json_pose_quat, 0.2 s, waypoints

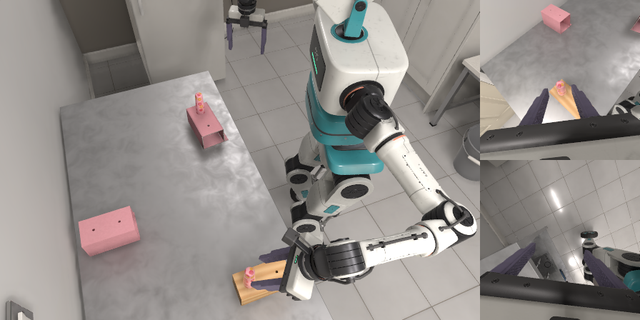R 336 -356 119, -1 0 -100, -97 26 1, 120. L 336 575 175, 54 -20 -82, -35 -94 0, 56. Base. Camera 396 868 1027, -2 -59 -81, -100 3 0
{"right": {"position": [0.336, -0.356, 0.119], "rotation": [0.003, 0.608, -0.794, -0.004], "gripper": 0.120}, "left": {"position": [0.336, 0.575, 0.175], "rotation": [0.054, 0.939, -0.168, 0.296], "gripper": 0.056}, "base": [0.000, 0.000, 0.000]}

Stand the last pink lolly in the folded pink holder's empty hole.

{"left": {"position": [0.339, 0.574, 0.170], "gripper": 0.053}}
